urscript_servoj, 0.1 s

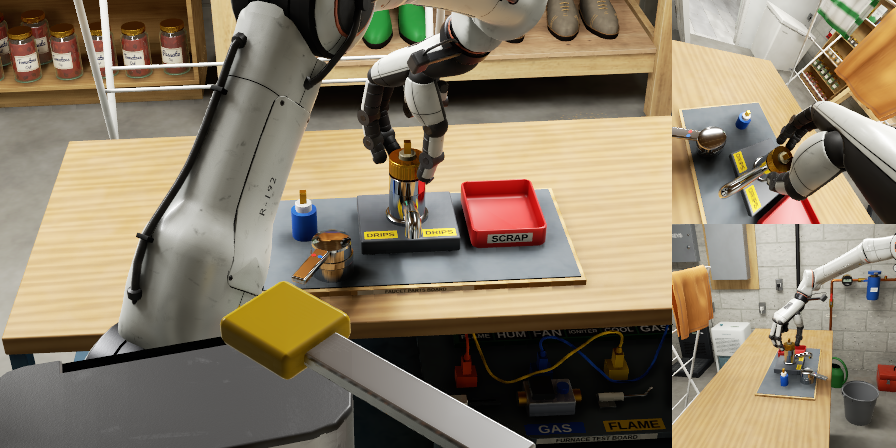R joints 46 33 82 22 70 -110, 596 -365 126, -1 1 -100, 90 43 0, 55, tips 22 27 177, 34 104 178, 8 104 178, -14 58 88, -31 56 79. Torso joints 503. Camera -642 8 858, 82 -18 -54, -24 -97 -3
servoj([0.8048, 0.5816, 1.4274, 0.3828, 1.2284, -1.9281])
rq_move(152)
set_thumb([0.022, 0.027, 0.177])
set_index([0.034, 0.104, 0.178])
set_middle([0.008, 0.104, 0.178])
set_ring([-0.014, 0.058, 0.088])
set_little([-0.031, 0.056, 0.079])
set_torso([0.503])

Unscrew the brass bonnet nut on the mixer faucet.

servoj([0.7797, 0.4523, 1.6266, 0.5041, 0.8832, -1.5757])
rq_move(154)
set_thumb([0.022, 0.028, 0.177])
set_ring([-0.014, 0.059, 0.092])
set_little([-0.031, 0.058, 0.081])
